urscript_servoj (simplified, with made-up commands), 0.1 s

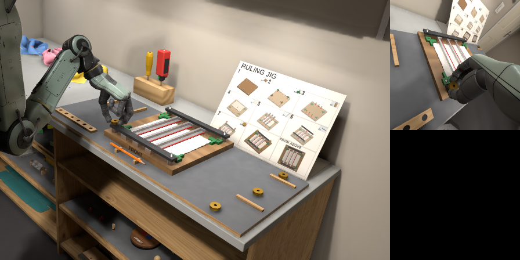R joints -20 -4 130 -37 -109 54, 461 25 840, 0 1 -100, 62 -79 -1, 21, tips 19 36 148, 31 76 150, 8 77 150, -14 52 67. Torso joints 591. Base. Camera -349 -937 1406, 72 55 -42, 65 -75 12
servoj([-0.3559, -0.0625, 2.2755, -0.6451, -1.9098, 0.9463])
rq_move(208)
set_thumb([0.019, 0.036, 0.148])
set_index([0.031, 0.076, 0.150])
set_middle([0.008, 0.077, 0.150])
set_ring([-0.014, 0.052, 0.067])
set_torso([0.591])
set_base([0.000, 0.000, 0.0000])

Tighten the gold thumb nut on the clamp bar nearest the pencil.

servoj([-0.3454, -0.0688, 2.2878, -0.6235, -1.9000, 0.9118])
rq_move(240)
set_thumb([0.020, 0.045, 0.146])
set_index([0.030, 0.070, 0.149])
set_middle([0.008, 0.070, 0.147])
set_ring([-0.014, 0.052, 0.068])
set_base([0.000, 0.000, 0.0003])
